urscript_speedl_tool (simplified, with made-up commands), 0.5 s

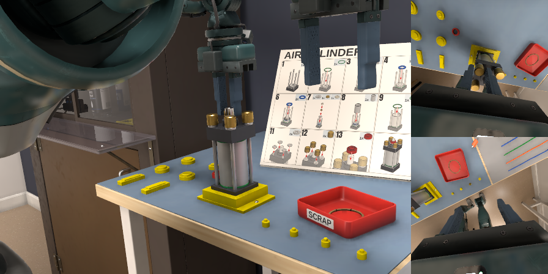R 157 59 529, 1 100 0, 49 0 -87, 78. L 35 137 825, 0 100 1, 68 1 -73, 26. Base. Camera 310, -2 22 97, 100 8 0

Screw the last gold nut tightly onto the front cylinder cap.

right: speedl(in_tool([0.000, 0.000, 0.000, 0.00, 0.00, 0.00]), a=5)
right: rq_move(75)
left: speedl(in_tool([0.000, 0.000, -0.001, -0.01, 0.01, -2.07]), a=5)
left: rq_move(194)
set_base([0.000, 0.000, 0.000])
